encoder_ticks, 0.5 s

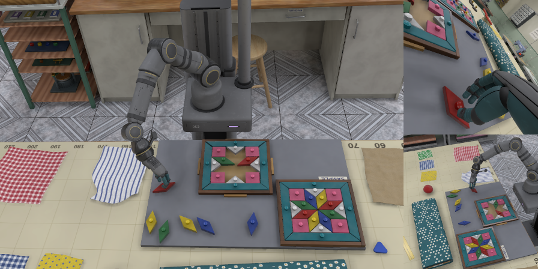R joints 51 38 28 92 27 47 -94, 509 -137 52, 0 0 -100, 69 73 0, 18, tips 13 24 105, 20 54 106, 5 55 105. Torso joints 540. Base. Camera 1477 152 1270, -70 -9 -71, -6 100 -7
2631,2475,2362,3097,2357,2586,976,18,13,24,105,20,54,106,5,55,105,540,0,0,2048

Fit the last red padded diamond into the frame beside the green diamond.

2633,2488,2365,3110,2361,2563,961,18,13,24,105,20,54,106,5,55,105,540,0,0,2048
